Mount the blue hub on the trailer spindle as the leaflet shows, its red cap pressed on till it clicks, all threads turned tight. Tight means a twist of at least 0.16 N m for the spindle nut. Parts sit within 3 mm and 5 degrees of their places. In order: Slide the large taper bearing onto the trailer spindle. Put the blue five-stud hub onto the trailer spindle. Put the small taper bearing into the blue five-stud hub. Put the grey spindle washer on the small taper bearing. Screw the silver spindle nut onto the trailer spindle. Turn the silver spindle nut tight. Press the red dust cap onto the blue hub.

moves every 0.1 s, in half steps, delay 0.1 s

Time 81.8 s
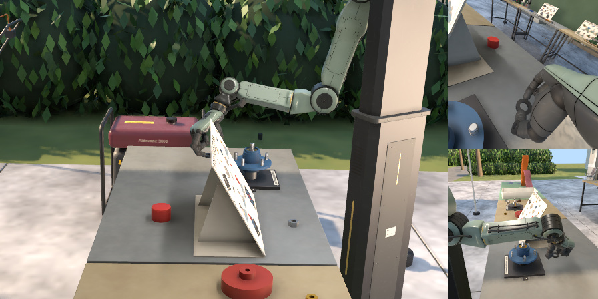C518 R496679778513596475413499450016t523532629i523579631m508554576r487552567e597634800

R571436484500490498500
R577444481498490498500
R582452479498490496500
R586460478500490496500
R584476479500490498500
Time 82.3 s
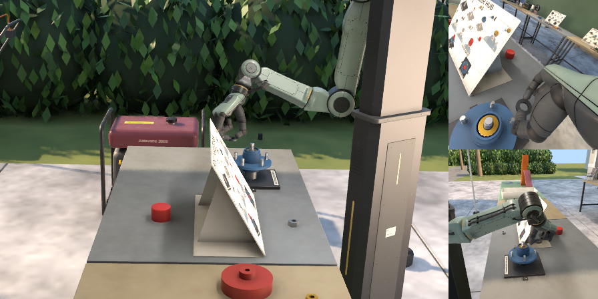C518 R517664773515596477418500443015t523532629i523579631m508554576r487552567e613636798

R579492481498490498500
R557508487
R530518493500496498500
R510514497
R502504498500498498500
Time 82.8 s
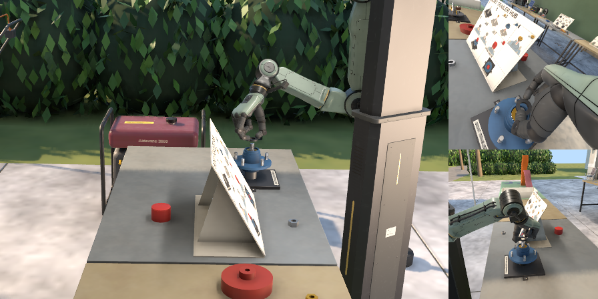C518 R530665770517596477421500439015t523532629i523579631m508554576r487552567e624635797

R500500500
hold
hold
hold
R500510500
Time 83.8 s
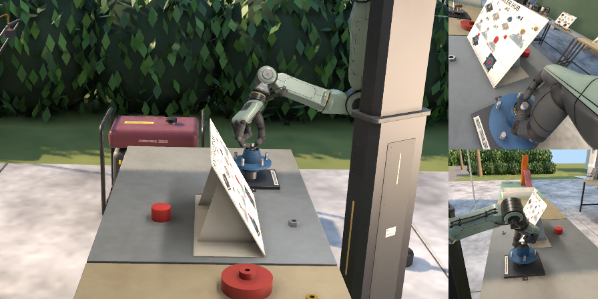C518 R530673770518596477421500439015t523532629i523579631m508554576r487552567e625635797

R500508500
hold
hold
Rt499504498i501494498
R500498500t499501499i500498499
R500496500t500499500i500501500
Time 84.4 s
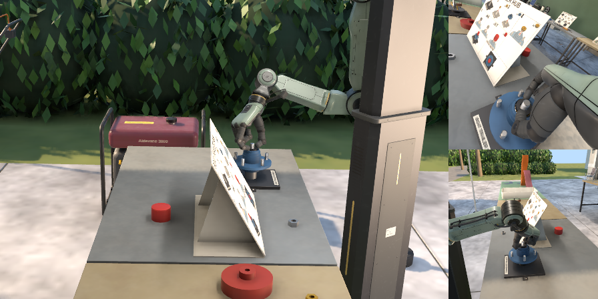C518 R530673770518596477421500439015t523532629i523579631m508554576r487552567e625635797

R500494500
R502478498t500498500i500501500
R503462494500498504500i500502500m500499505r500498504
R508460475501494514500t500496500i499505500m500499507r500497508
R516466456504488522500t500497500m500500507r500497508
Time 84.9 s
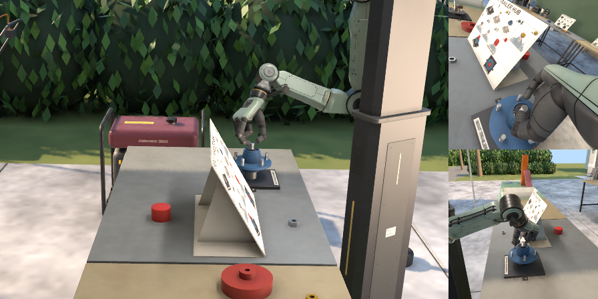C518 R531667768513597478422497437019t523529629i523582631m508553580r487550571e627635797

R521482446504486528500m500500507r500499507
R523496440503484532500m500500506
R524506436505480530500m500500505r500500503
R524508430504476526500m500500503
R523512422503472516500
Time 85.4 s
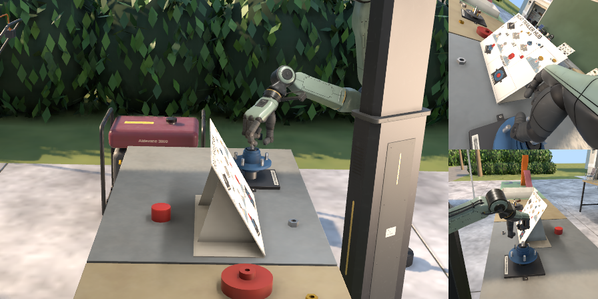C518 R536665751491598484438482424023t523527629i522585631m508553589r487549579e639633802

R523516416503468506500
R521516420504466496500
R518516426503466490500
R514516431503468484500
R512514435504470482500
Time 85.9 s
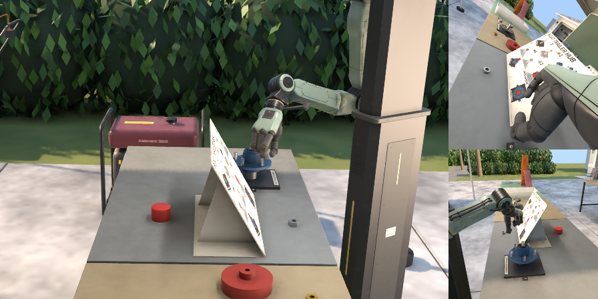C518 R542669729499599487463488408022t523527629i522585631m508553590r487549579e625635802

R513514437504470480500
R513516437504472480500
R514518433504472480500
R516522426504470480500
R519526416504472480500
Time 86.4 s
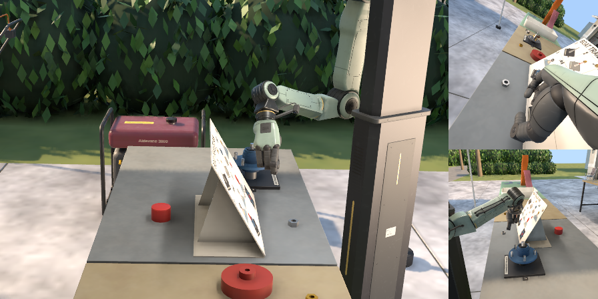C518 R547674711520598495489497401022t523527629i522585631m508553590r487549579e605635790

R522530408504476482500
R524534406503484488500
R524538408499492494500
R523544418
R520548432498500500500
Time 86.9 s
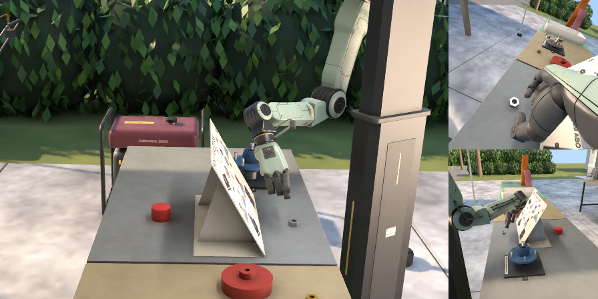C518 R553685686530596502503501400023t523527629i522585631m508553590r487549579e593630775

R512546457
R504536482
R500520496
R498506500
hold
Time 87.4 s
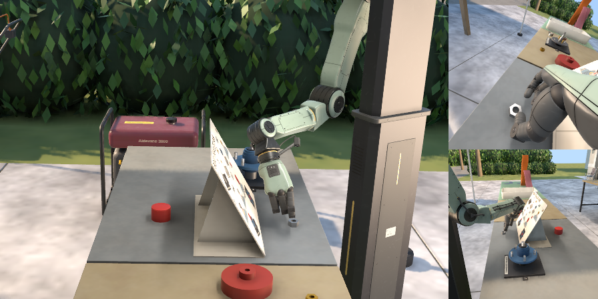C518 R555692680529596501503500400023t523527629i522585631m508553590r487549579e592629772

hold
R504512500
R508524499
R510532499
R510532499
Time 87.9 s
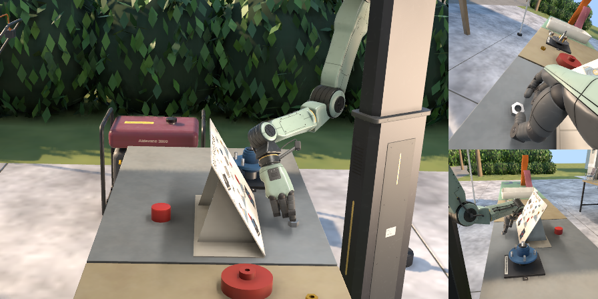C518 R556697680530596501503500400023t523527629i522585631m508553590r487549579e592629772

R508528499
R506522501
R504512502
hold
hold
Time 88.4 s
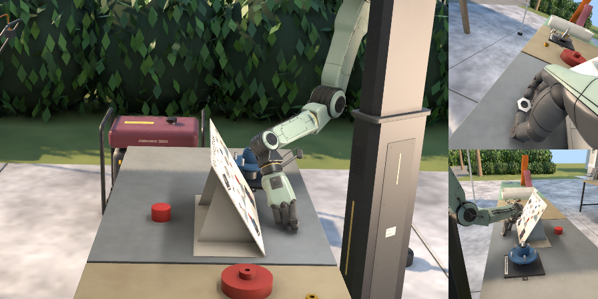C518 R558702680529596501502500400023t523527629i522585631m508553590r487549579e592629772

Rt500502500i501498500
Rt500505500i501494500
Rt500505500
Ri500494500
Rt500502500i501494500
Rt500502500i501494500
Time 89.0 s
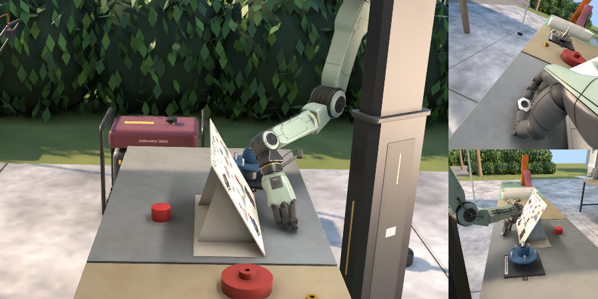C518 R558702680529596501502500400014t523532629i523577631m508553590r487549579e592629772

Rt500499499i500499499
Rt500502498i500497497m500500498r500500499
Rt501506497i501495496m500499496r500500496
Ri501494497
Rt500507498i501492498m500500496r500500496
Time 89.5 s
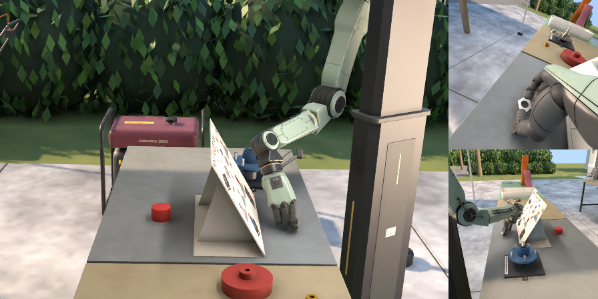C518 R558702680529596501503500400011t523534628i524576630m508552586r487549576e592629772

Rm500500496r500500497
Rt500505498m500500496r500500497
Rm500500496r500501497
hold
R500498500i502491496m500500496r500501497
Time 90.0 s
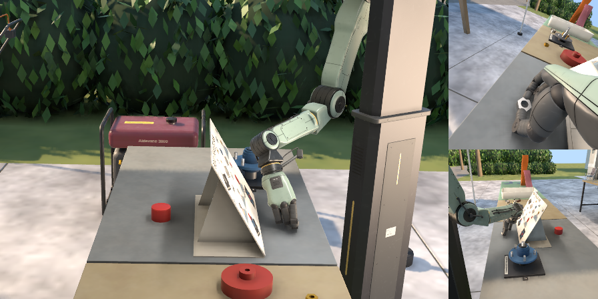C518 R558702680529596501502500400011t523534629i523576631m508552580r487550571e592629772

R500486500
R500468502500502500500m500501497r500501497
R495450516500506500500
R491436535500512500500
R483430556500518500500
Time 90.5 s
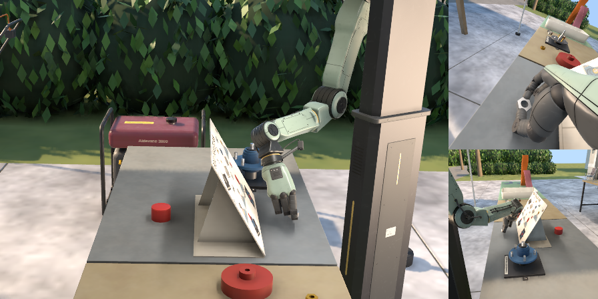C518 R557691684529596499497500400011t523534629i524576631m508553576r487551568e596631776

R478430574500522500500
R475434582500524498500
R473440587502526498500
R472448591502528498500
R472454593502528498500
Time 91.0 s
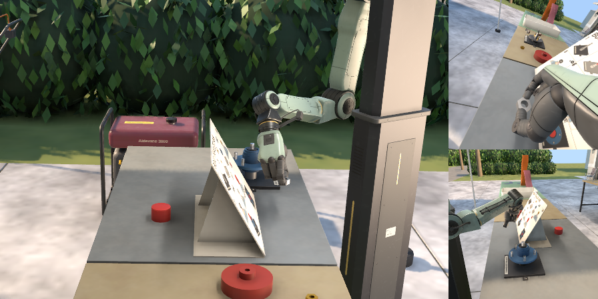C518 R550674706528596491473499404011t523534629i524576631m508553576r487551568e607635791

R472458595502528500500
R470464597502530500500
R468468599502530498500
R469472601502528498500
R469478603502528500500
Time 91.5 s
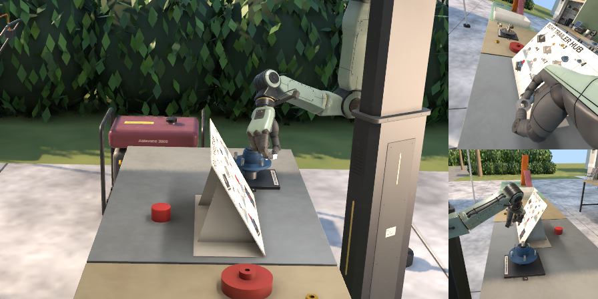C518 R542664733525595483448499415011t523534629i524576631m508553576r487551568e617636798

R469484603504528500500
R469490603504528500500
R469496603502526500500
R468506599502524500500
R472514591502522500500
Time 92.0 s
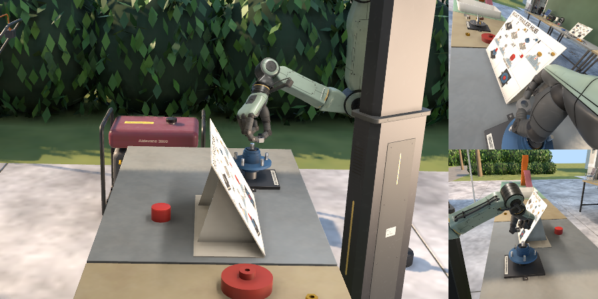C518 R533661761520595477428498431011t523534629i524576631m508553576r487551568e622636798

R479520564504518500500
R487522537504514500500
R495514516
R501504506502502500500
hold
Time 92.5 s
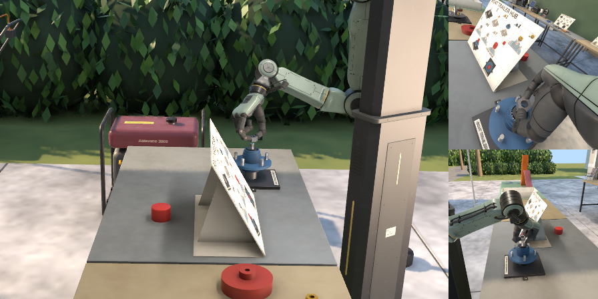C518 R530665771518596477421500439011t523534629i524576631m508553576r487551568e624635797

hold
hold
R498504500
R498510500
R498512500498500502500
R498510500
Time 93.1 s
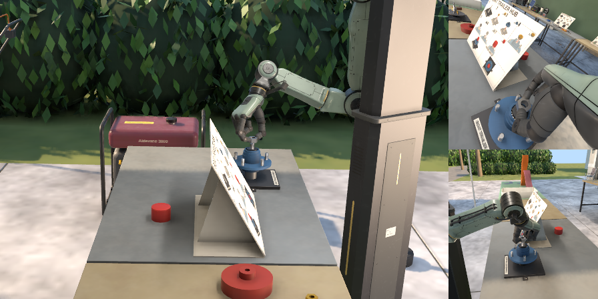C518 R530667771517596476421499439011t523534629i524576631m508553576r487551568e624635797

R500510500
R500510500
R500510500
R500510500
R500512500
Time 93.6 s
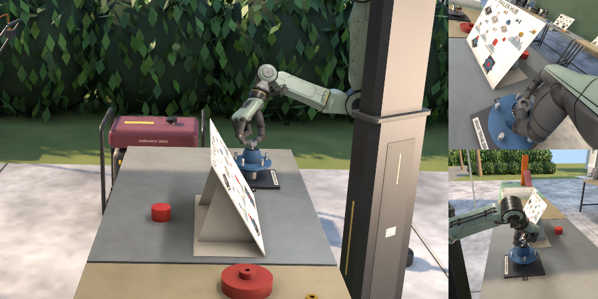C518 R530670771517596476421499439011t523534629i524576631m508553576r487551568e625635797

R500512500
hold
hold
R500504500500516500500
R502504500500534500500
